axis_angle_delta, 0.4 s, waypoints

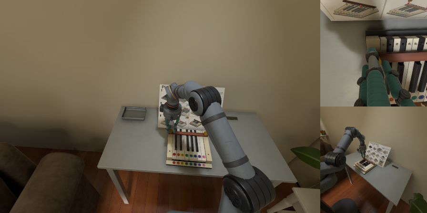R 616 158 79, 1 0 -100, 66 -75 1, 31. Base. Camera 23 176 799, 74 6 -67, 8 -100 0

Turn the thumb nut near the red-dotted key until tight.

position: 0.0 0.0 0.0; rotation: -0.01 0.01 1.00 53.7; gripper: 3.0
base: 0.0 0.0 0.0
